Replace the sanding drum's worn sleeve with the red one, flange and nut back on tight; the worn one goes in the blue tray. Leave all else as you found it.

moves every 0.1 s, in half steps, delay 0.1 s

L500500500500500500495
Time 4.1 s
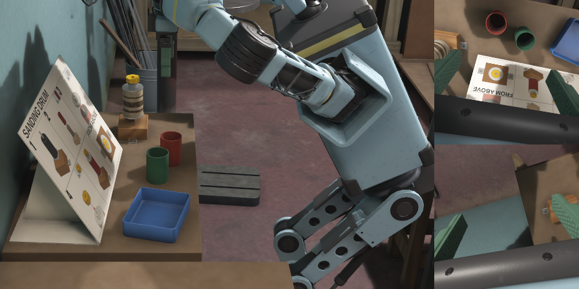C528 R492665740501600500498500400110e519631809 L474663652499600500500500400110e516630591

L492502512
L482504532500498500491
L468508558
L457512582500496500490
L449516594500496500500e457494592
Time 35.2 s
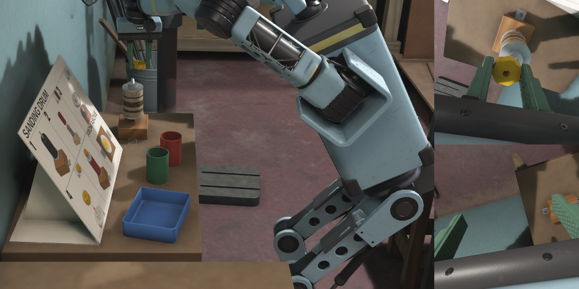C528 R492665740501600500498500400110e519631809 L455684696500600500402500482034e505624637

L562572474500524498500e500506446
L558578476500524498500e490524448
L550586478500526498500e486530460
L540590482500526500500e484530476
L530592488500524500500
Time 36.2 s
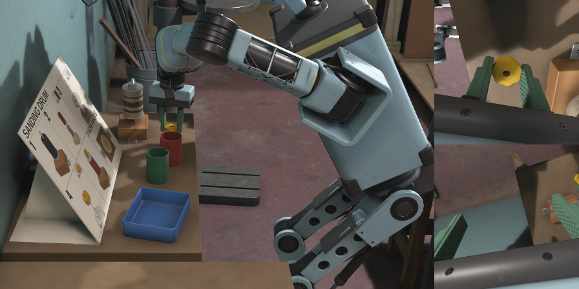C528 R492665740501600500498500400110e519631809 L475725687500600500403500524034e499635623

L500512500
hold
hold
L500500500
L500504500
L500510500
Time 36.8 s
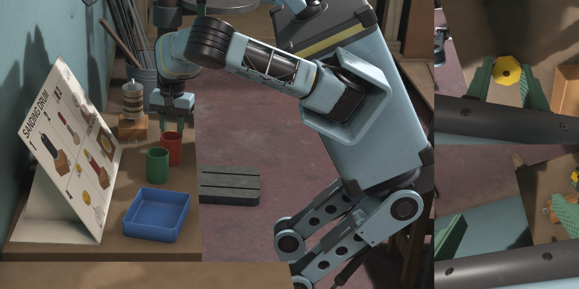C528 R492665740500600500498500400110e519631809 L475729687500600500403500525034e498637623

L500512500
L500512500
L500510500
L500500500
hold
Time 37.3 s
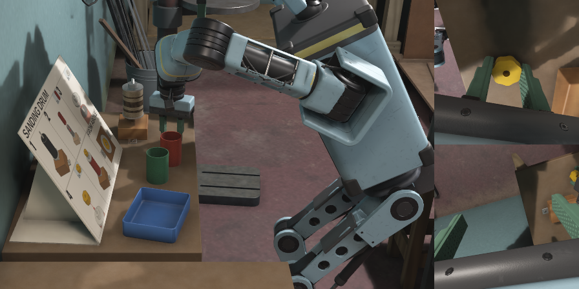C528 R492665740500600500498500400110e519631809 L475731687500600500403500525034e498638624

hold
hold
hold
hold
L500500498500500500516
hold
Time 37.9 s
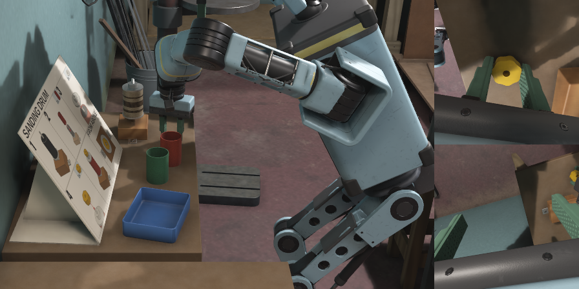C528 R492665740501600500498500400110e519631809 L475731687500600500403500525034e498638624

hold
hold
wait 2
L500468500
L498436502
L496412504
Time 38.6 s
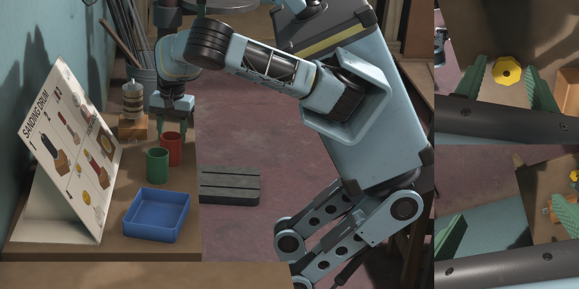C528 R492665740501600500498500400110e519631809 L475729686500600500403500525050e498637623

L490402504500500500497
L480398508
L470400514
L458406520
L446412524500502500497
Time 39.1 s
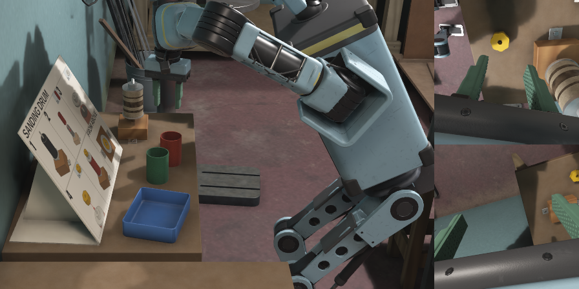C528 R492665740501600500498500400110e519631809 L471703688500600500403500525047e503628621

L436422528
L430432532
L434452532
L440474526
L456504518
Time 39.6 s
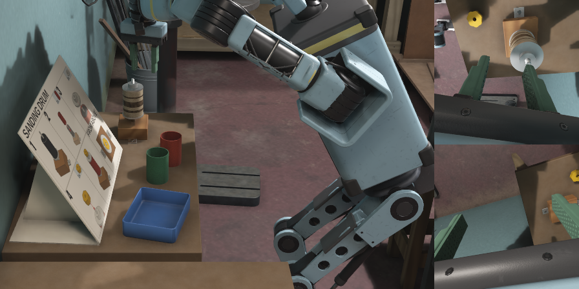C528 R492665740500600500498500400110e519631809 L455683696501600500403501526044e502628635

L472532512500498502497
L486552504
L496558500
L500550498
L500538500
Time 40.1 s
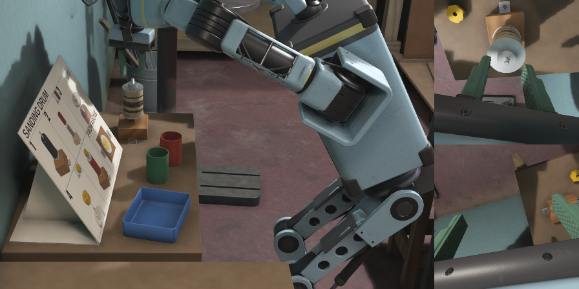C528 R492665740500600500498500400110e519631809 L448692699500600500403500525041e499634641

L500520500
hold
hold
hold
L500500500500500500460
hold
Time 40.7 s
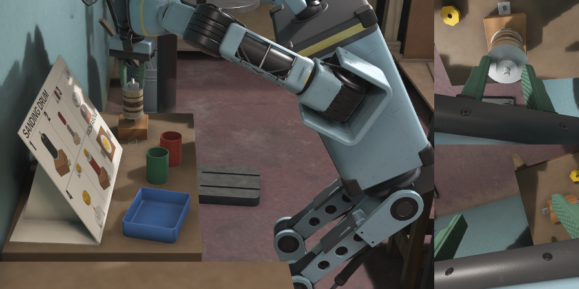C528 R492665740500600500498500400110e519631809 L448697699500600500403500525041e498636640

hold
hold
hold
hold
L500492500
L500478500
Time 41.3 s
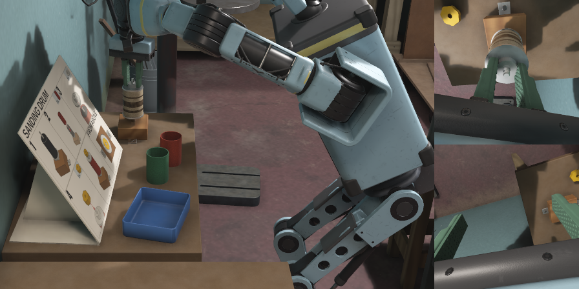C528 R492665740501600500498500400110e519631809 L448697699500600500403500525023e498636640

L500464502e510482508
L500452502e512478510
L504448502
L514452504
L530476510
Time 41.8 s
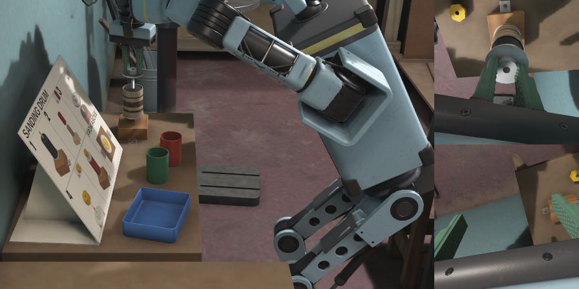C528 R492665740500600500498500400110e519631809 L449686699500600500403500525023e500632641

L548508516
L562542520
L570566524
L568584522
L560594520
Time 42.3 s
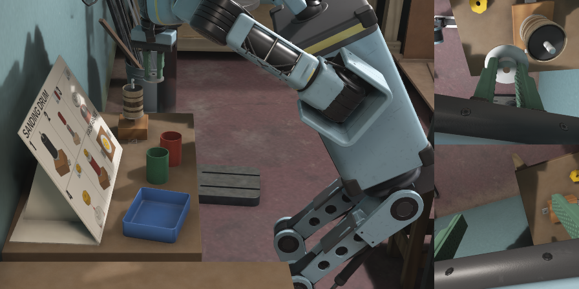C528 R492665740501600500498500400110e519631809 L464694704499600500403500525023e502628638

L548600516
L534606512
L522600508e484534516
L512586502e486532516
L504562500e490524512
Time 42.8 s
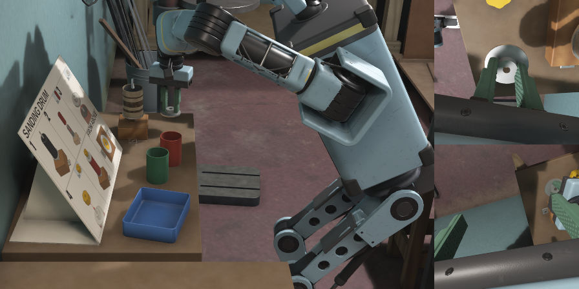C528 R492665740500600500498500400110e519631809 L474721707500600500403500525023e498635640

L502540500
L500520500
L500508500
hold
hold
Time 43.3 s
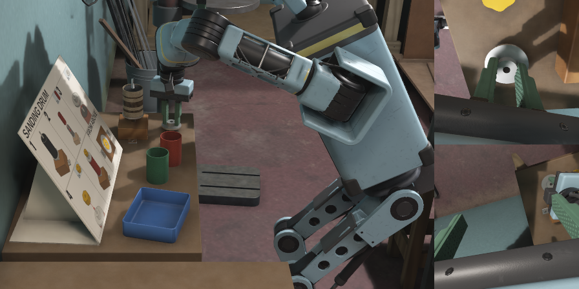C528 R492665740501600500498500400110e519631809 L474729707500600500403500525023e497640642

L500500500
L500502500
L500508500
L500510500
L500512500
L500510500
L500500500
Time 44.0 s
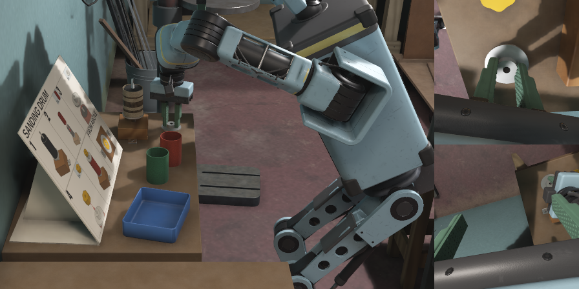C528 R492665740501600500498500400110e519631809 L474731707500600500403500525023e496641643

hold
hold
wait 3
L500500500500500500519
hold
hold
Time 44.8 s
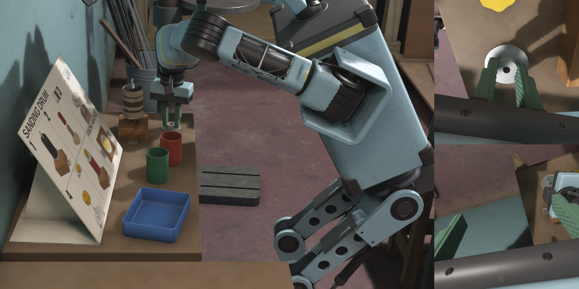C528 R492665740501600500498500400110e519631809 L474731707500600500403500525027e496641643

hold
hold
hold
L500472500
L498444500
L496422498
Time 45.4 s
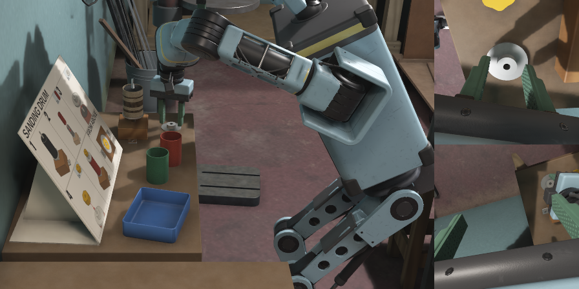C528 R492665740501600500498500400110e519631809 L474727707500600500403500525042e497640642

L492412496
L480406494500500498500
L470408492500500498511
L458414486
L448422482500500500511
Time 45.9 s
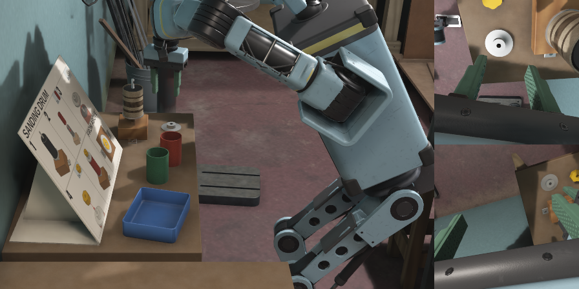C528 R492665740501600500498500400110e519631809 L469703706500600500403500525053e500631638

L436432478
L432444478500500500506
L436464478
L446484480500500500505
L462512486
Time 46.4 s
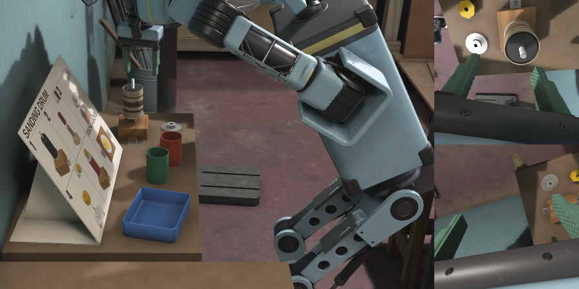C528 R492665740500600500498500400110e519631809 L453688700501600500403501525072e501631639

L476536492
L488554498
L498564500
L502556500
L500544500
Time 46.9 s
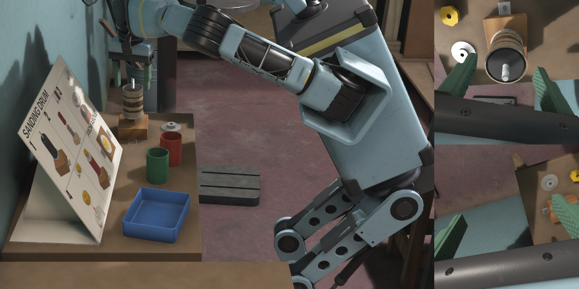C528 R492665740500600500498500400110e519631809 L448700698501600500403501525072e498637640

L500530500
L502524500
L500512500
hold
L500500500
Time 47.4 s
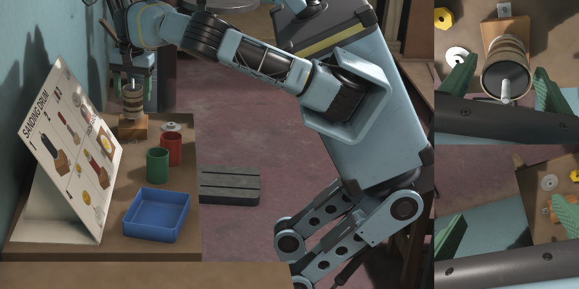C528 R492665740500600500498500400110e519631809 L448706699501600500403501525072e496640639

hold
L500500500500500500477
hold
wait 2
L500498500
L500482500500500500494
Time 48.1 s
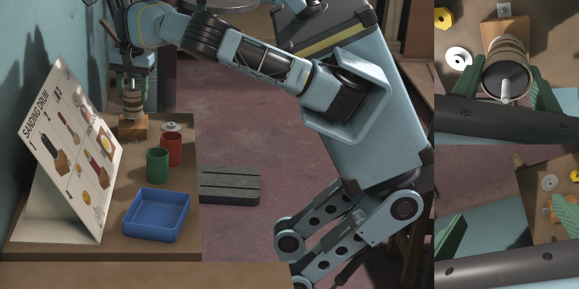C528 R492665740501600500498500400110e519631809 L448706699501600500403501525054e496640639

L500460500
L500438500
L500426500
L498420500
L500418498e518466512
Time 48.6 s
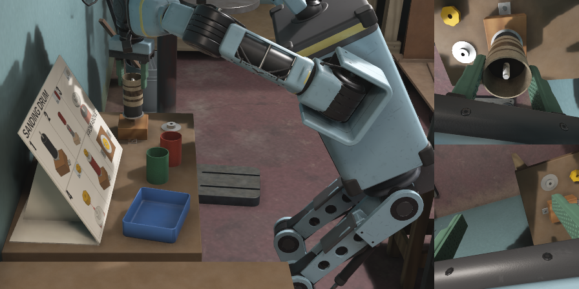C528 R492665740501600500498500400110e519631809 L448695698500600500403500525053e498636640

L502424486
L508444466
L514464434
L519478408
L523492394
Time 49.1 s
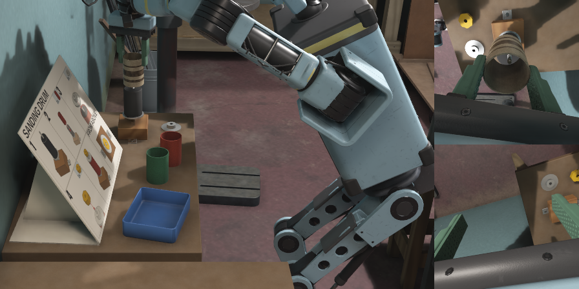C528 R492665740501600500498500400110e519631809 L450678691500600500403500525053e502627634

L525504392e519502390
L525510392e521514390
L523514392e527516398
L523514394e529528400
L525514394
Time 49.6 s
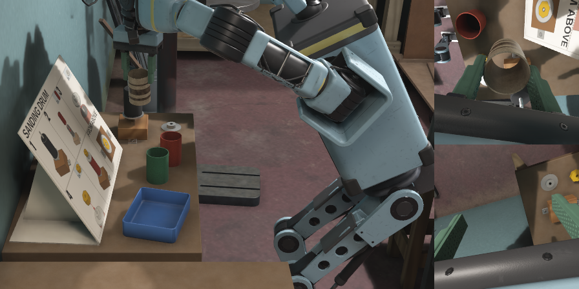C528 R492665740501600500498500400110e519631809 L456679662500600500403500525052e509627605

L525514392
L523514392
L523516392
L523516392e548542426
L523516394e550548430
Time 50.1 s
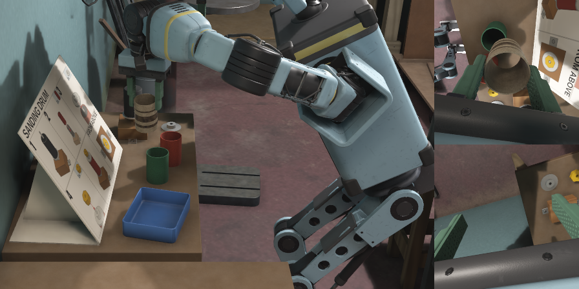C528 R492665740500600500498500400110e519631809 L463683633500600500403500525052e520635582

L523520394e554542438
L523524394e558538444
L523532398e558538450
L521548406
L519562420
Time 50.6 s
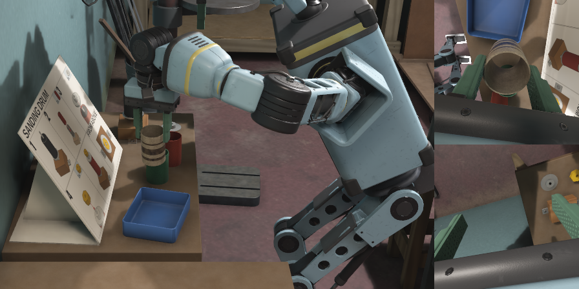C528 R492665740500600500498500400110e519631809 L470689604500600500403500525052e535647565

L514572444
L508570468
L502552488
L500528498
L500510500
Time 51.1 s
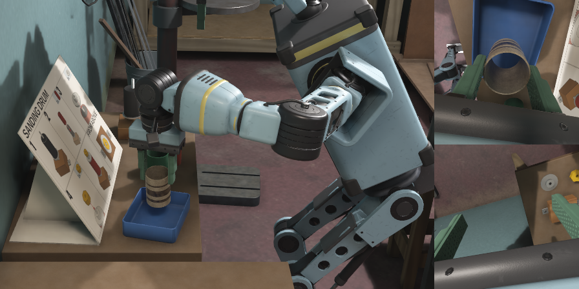C528 R492665740501600500498500400110e519631809 L473706591501600500403501525052e542656559

L500502500
hold
hold
L500510498494502502500
L500520498488502504500
L500530498486500502500
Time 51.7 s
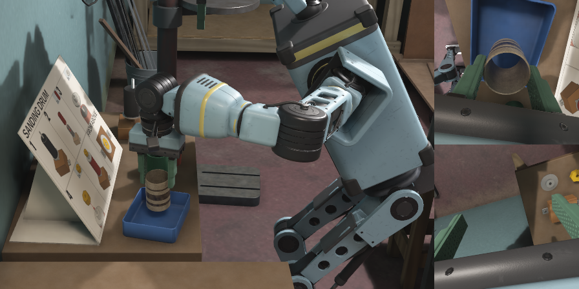C528 R492665740500600500498500400110e519631809 L473708591500600498403500525052e542657559

L500534498488500502500
L500530498492500502500
L500522498e496500502
L500516500e498494502
L498512500e500500500
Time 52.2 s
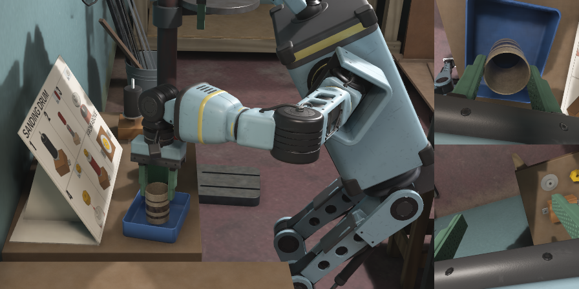C528 R492665740500600500498500400110e519631809 L473716590498599489403501525052e541658559

L500506500
hold
hold
L500504500500500498520
hold
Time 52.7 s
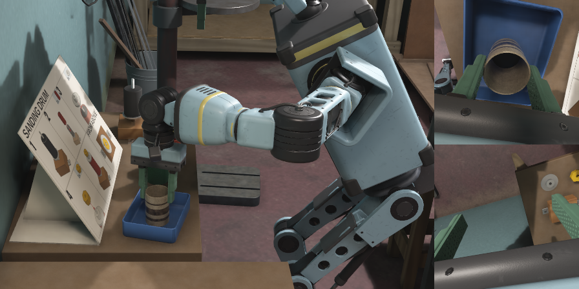C528 R492665740500600500498500400110e519631809 L472717590498599489403500526052e541658559

hold
hold
L500496500
L500484500
L500470500
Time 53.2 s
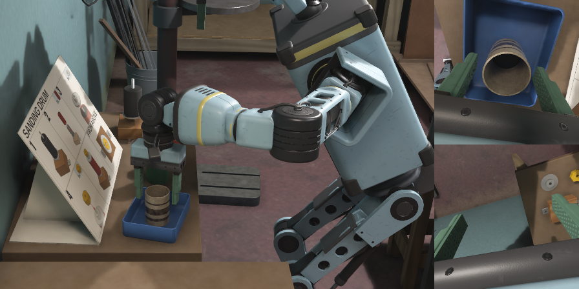C528 R492665740500600500498500400110e519631809 L472717590499599489403501526072e541658560

L500452500
L500440502
L500436518502500500500
L500442540504500500500
L502456570504500500500e476464520
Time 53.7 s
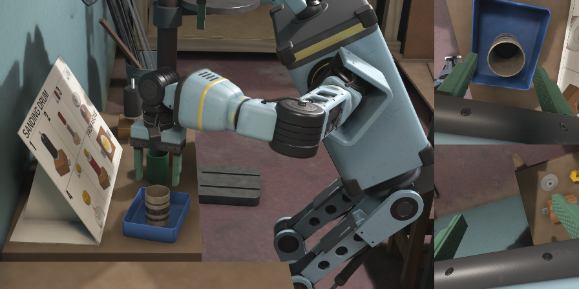C528 R492665740500600500498500400110e519631809 L473704592498599490403501525072e541655560

L507468598504500498500
L507480612504500498500
L507492614504500498500
L507500614506500500500
L507502616506500500503e448474548
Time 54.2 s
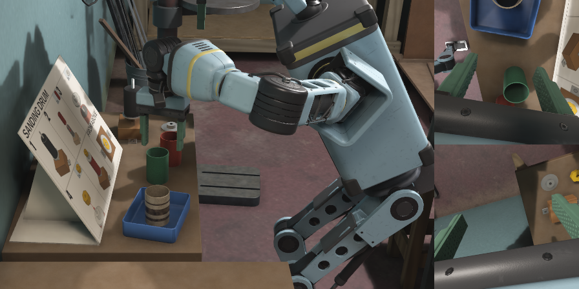C528 R492665740501600500498500400110e519631809 L474697617499600493403501526072e531646568

L507506616506500498500e446472556
L505512614
L505524610506500500500
L507534600506500500503
L506546574
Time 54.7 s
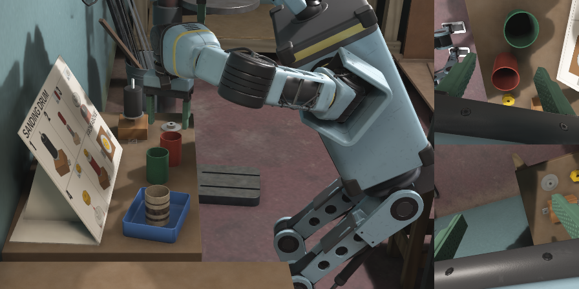C528 R492665740501600500498500400110e519631809 L475699648499600497403500526075e516641583

L502550546504500500500
L500538520
L500522504
hold
hold
